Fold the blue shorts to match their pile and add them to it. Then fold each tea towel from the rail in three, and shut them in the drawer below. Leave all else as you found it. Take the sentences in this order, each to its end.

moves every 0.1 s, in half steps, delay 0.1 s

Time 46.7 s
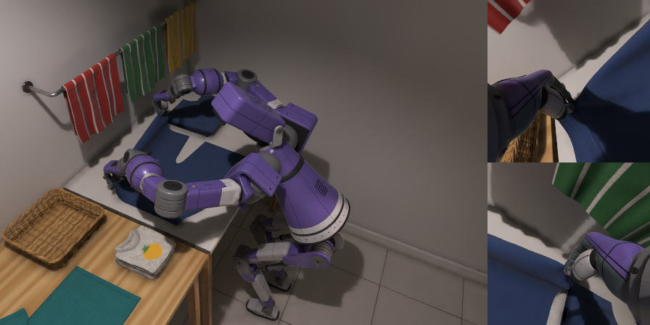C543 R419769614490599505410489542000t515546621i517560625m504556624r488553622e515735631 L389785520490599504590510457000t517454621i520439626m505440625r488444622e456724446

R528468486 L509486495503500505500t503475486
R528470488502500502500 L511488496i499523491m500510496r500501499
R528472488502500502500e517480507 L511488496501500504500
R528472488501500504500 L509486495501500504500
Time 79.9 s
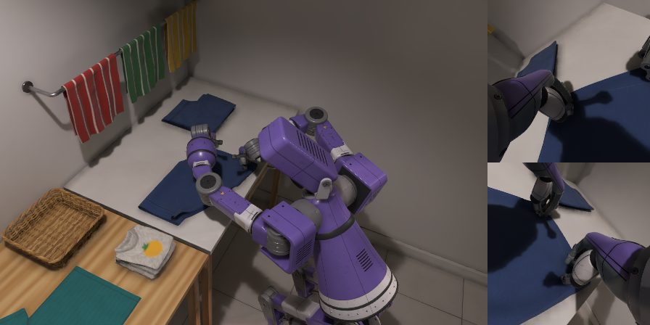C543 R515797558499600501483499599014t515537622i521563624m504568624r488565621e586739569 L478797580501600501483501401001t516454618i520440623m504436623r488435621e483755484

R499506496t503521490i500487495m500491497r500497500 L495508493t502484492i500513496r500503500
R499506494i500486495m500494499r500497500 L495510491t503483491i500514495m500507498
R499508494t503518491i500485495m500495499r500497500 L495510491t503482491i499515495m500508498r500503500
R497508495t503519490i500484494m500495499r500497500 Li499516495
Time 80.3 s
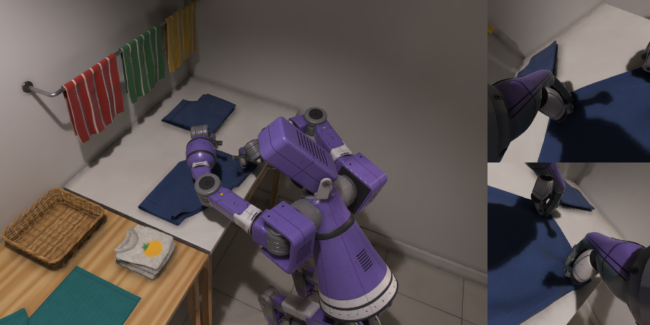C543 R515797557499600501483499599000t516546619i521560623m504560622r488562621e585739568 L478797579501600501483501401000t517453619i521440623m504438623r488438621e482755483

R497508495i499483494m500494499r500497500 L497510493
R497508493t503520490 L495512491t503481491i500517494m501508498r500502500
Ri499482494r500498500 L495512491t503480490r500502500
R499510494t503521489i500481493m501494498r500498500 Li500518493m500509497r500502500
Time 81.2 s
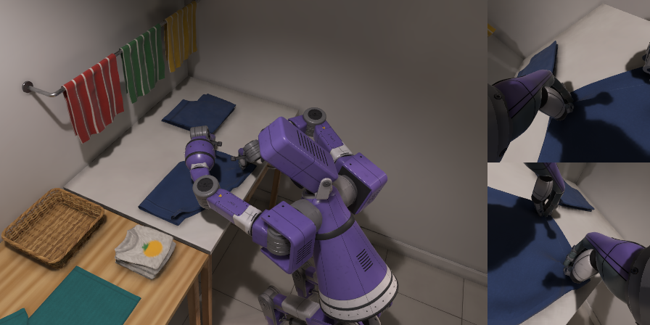C543 R515797556499600501483499599000t517546620i522560625m505557624r488556622e584739568 L478797578501600501483501401000t516453620i520439625m504440624r488443622e481755481

Rt503524487
Ri500479492
hold
Rr500499500 Lr500501500
Rm501493497
hold
Ri499478491
Rm500493497
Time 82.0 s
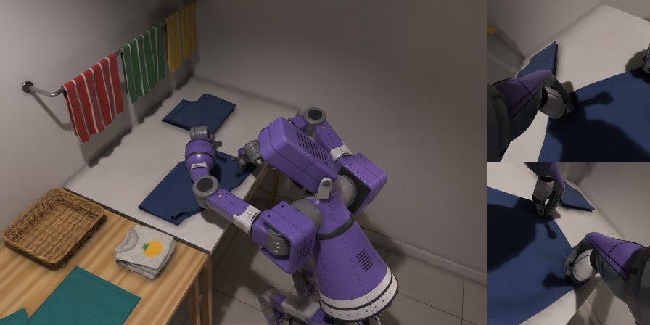C543 R515797556499600501483499599000t516546621i520560625m505556624r488555622e584739568 L478797578501600501483501402000t516453620i519440625m504440624r488444622e481755481

hold
Rt506525486r500499499
hold
hold
R502510500
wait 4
R502504498498500498500 L494506497
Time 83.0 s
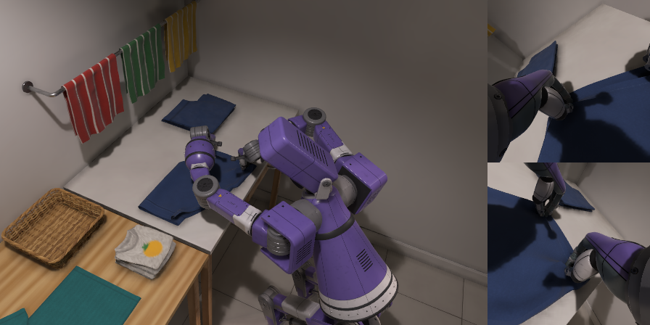C543 R514797556499600501483499598000t514546621i516560625m504556624r487554621e584739568 L478797578501600501483501402000t516453620i519440625m504440624r488444622e481755481

R500498498 L495500495498500502500
R498488498498500498500 L495490493
R499478496r500499500 L495480493498500502500
R499472494 L497472493
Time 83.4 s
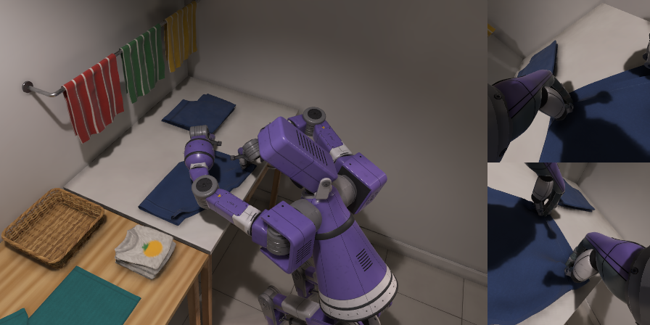C543 R514795556500600500483500598000t514546621i516560625m504555623r487554621e584738568 L477795577500600500483500402000t516453620i518440625m504442624r488444622e481755481

R497474493m500494497 L497472493t503478488i501521492r500501500
R495474493 L495472491
R495474491498498498500 L495472491m500508497
R496472489e493474493 L496474489500498500500t504477488
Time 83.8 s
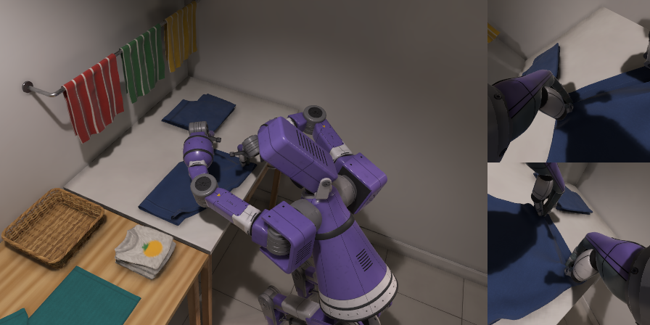C543 R514789554501600499482501598000t514546621i516560625m504553622r487553621e583735567 L476788575500600500482499402000t515453620i517440625m504443624r488445622e479751479

R496474487e493468491 L496476489i503521491e495492493
R494476487e494468489 L494476487t504477487i503522491m501508496r500501500e491486491
R494480487500498500500e495474491 L492480487t504477487m501508496
R494480489e493480491 L492482489500498500500
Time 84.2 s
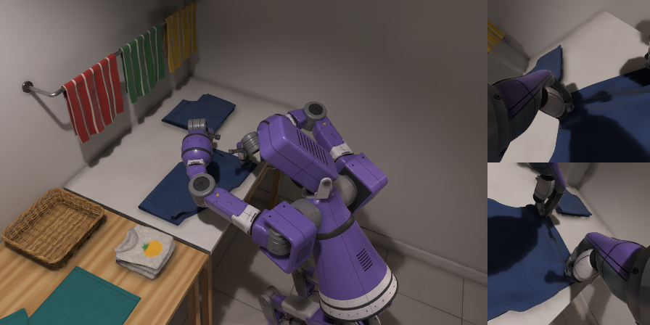C543 R513784552501600499482501598000t514546621i516560625m504553622r487553621e582730565 L475784573500600499483499401000t518452621i521439626m504444624r488446621e478749478

R495486491t505526486 L497488491
L499494496m500507497
hold
Ri503477491r500499500 Lt502476487
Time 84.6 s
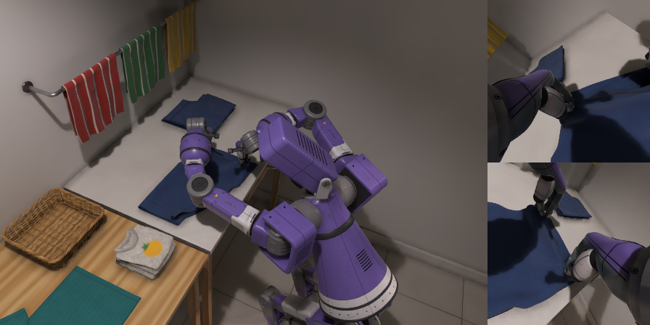C543 R512782550501600499481501598000t514546621i516560625m504553622r487553621e581727564 L474782571500600499484499401000t518452621i521439626m504445624r488447621e477748476

hold
R500500498 L500500500i498523491
Rm501495498 Lt502476486i498524490m501507496r500501500
Ri504476490
hold
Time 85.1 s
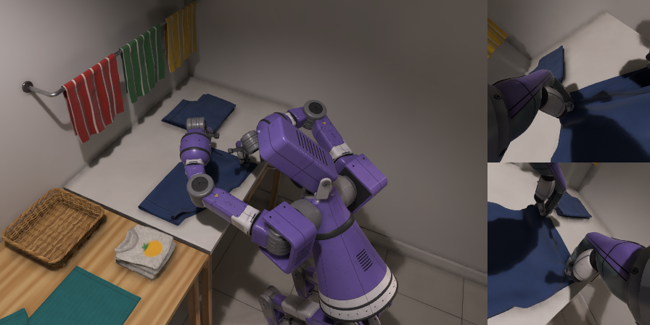C543 R512782550501600499481501598000t514546621i516560626m504553622r487553621e581727564 L474782571500600499484499401000t519451621i522439626m504445623r488448621e477748476

Rt505526485 Lm500507497
hold
hold
hold
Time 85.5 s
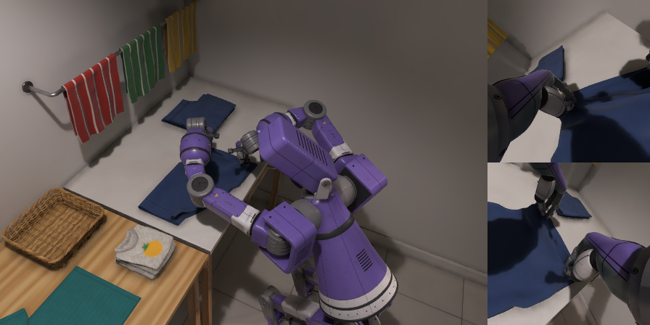C543 R512782550501600499481501598000t515546621i517560626m504552623r487553621e581727564 L474782571500600499484499401000t519450620i526442626m503446623r488449621e477748476

Lm501507497
hold
Lt501477487
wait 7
R498496498 L499494496
R497490493 L495490491
R494482487500498502500 L492484485500498500500
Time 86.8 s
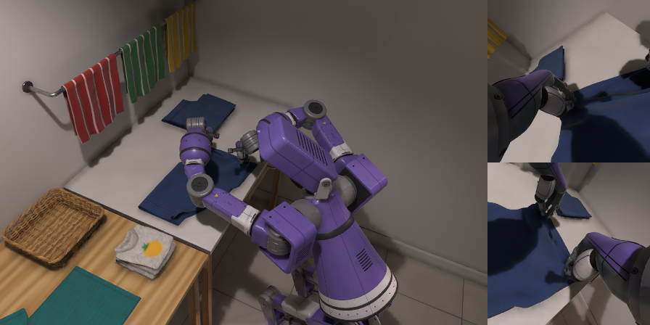C543 R512781550501600499481501598000t515546621i517560626m504552622r487553621e581727564 L474781571500600499484499401000t519449620i527441626m504446624r488448621e477748476

R491478480500496502500 L491478480
R490476476500496500500 L490474474500498500500
R488474474500496500500 L487472470
R487474470500496500500 L485474467500498500500
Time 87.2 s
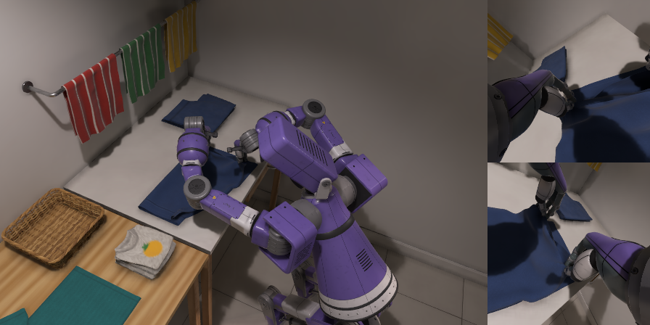C543 R509776545500600499478501598000t515546621i517560626m504552622r487553621e578724562 L472776565500600500486500401000t519449620i527441626m504446624r488448621e474746471

R487476468502494500500 L485476467500498500500
R485484467 L483482465500498500500
R485490467500496502500 L483488465500496500500
R485496467500496502500e478492482 L484496463
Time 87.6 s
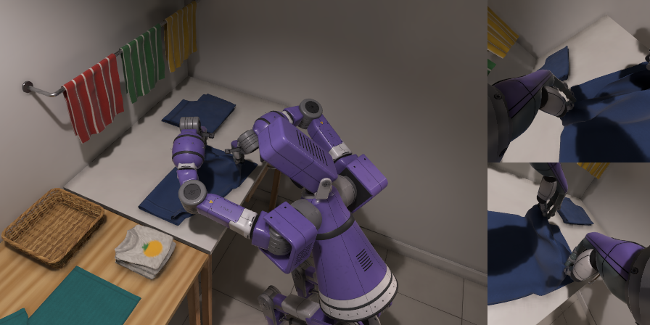C543 R506772538500600500475500597000t515546621i517560626m504552622r487553621e574722558 L468772558500600500488500401000t519449620i527441626m504446624r488448621e470745464

R483500465500494500500e477490480 L484500463
R482502463 L482502461
R482502463500496500500 L480504460500498498500
R484504461500496500500 L480504458e486498457
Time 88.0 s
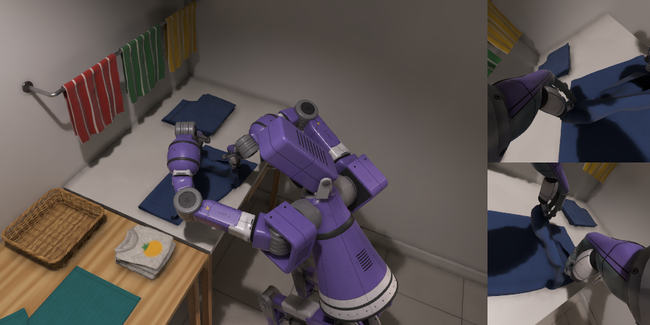C543 R503772530500600500472500596000t515546621i517560626m504552622r487553621e568721554 L464772550500600500489500401000t519449620i527441626m504446624r488448621e467746456

R484504461500494500500 L480504458498498500500e489496456
R482504461 L480504458e491504464
R482506463498496500500 L482506461500498500500e492510462
R482508463498496500500 L482506461e492506460
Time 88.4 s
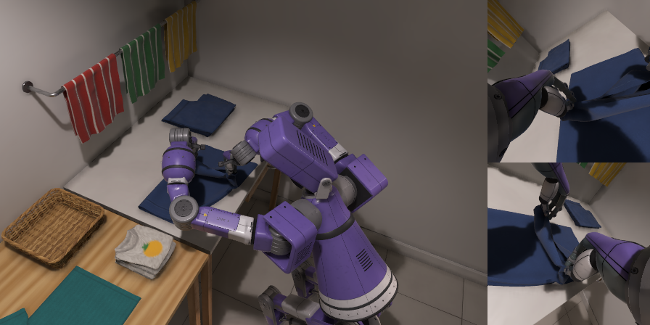C543 R499773522500600500469500595000t515546621i517560626m504552622r487553621e562721549 L460773541500600500490500401000t519449620i527441626m504446624r488448621e465746447

R484508463500496500500 L482508461500498500500
R485506465500496502500 L484506463
R485510467500494502500 L483510465498498500500
R485512469500494500500 L483514465
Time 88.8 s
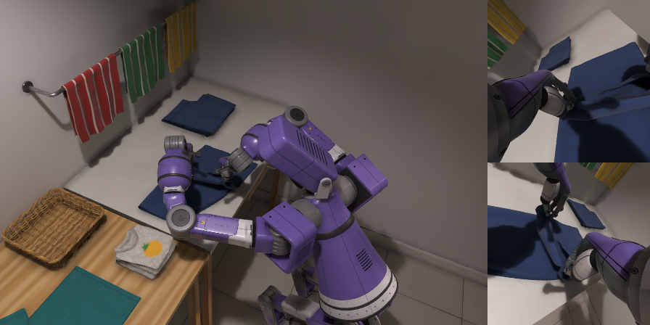C543 R496775515500600500466500594000t515546621i517560626m504552622r487552621e559722545 L457774534500600500491500400000t519449620i527441626m504446624r488448621e464747441

R487516470 L485518465500498500500
R487522470500496500500 L485520467500498500500
R486524472 L485524467
R486528474500496500500 L485528469500498500500
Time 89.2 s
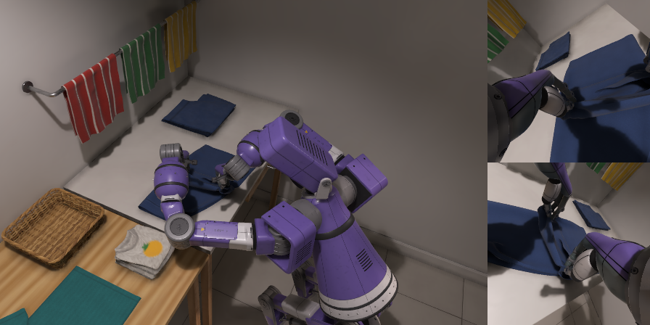C543 R492779508500600500463500593000t515546621i517560626m504552622r487552621e553725540 L453779526500600499492499400000t519449620i527441626m504446624r488448621e463750432

R488532474500494500500 L487532470
R490534474e484514483 L486534472500498500500
R490532476500496502500e485510481 L486532474
R491530478500496500500 L490530476
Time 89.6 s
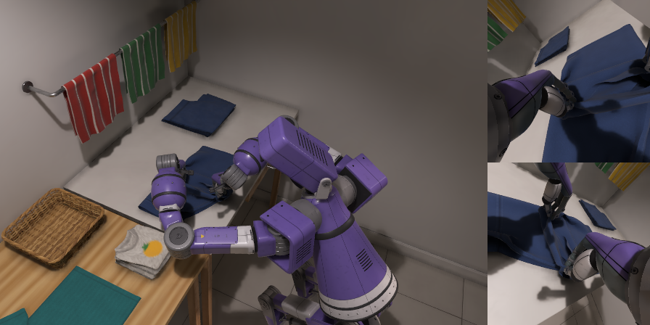C543 R490786503500600500460500591000t515546621i517560626m504552622r487552621e549728536 L450786520500600500494500400000t519449620i527441626m504446624r488448621e464753426

R493526483 L491526480500498500500
R494522487500498500500 L494522487
R495514493 L495516491r500501500
R499508496 L497508495
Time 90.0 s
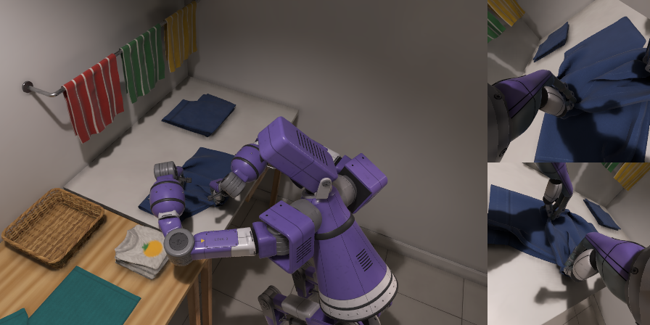C543 R488791500500600500458500591000t515546621i517560626m504552622r487552621e547730534 L449791516500600500494500400000t519449620i527441626m504446624r488448621e464755422

hold
R500500500
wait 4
R500500500494500499500 L500500498496500499500
R500502498490502496500t503519490i502479492m500498499r500501500 L500500498490500500500t500485492i493518493m501505498r500499500
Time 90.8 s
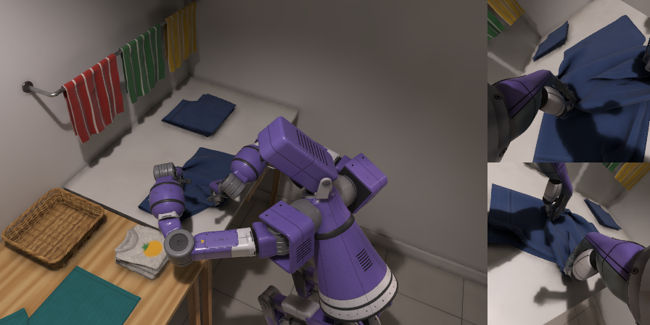C543 R488791500500600500458500591000t515546621i517560626m504552622r487552621e547731534 L449791516500600500494500400000t519449620i527441626m504446624r488449622e464755422

R500502498491502495500t501502499i502490497m500504502r500506500 L502500500488502500500t498502500i494508497m501498500r500493500
R498502498491502495500t500490503i502496499m500507503r500507500 L500500500490502500500t497513503i496503499m500496501
R498502500488502496500t500482503i502504499m500511502r500509500 L498502498488502500500t497522504i498496499m500490501r500488500
R500502500488502496500t500487503i503502500m500504501r500503500 L500502498488502502500t498517504i499500499m500496501r500497500
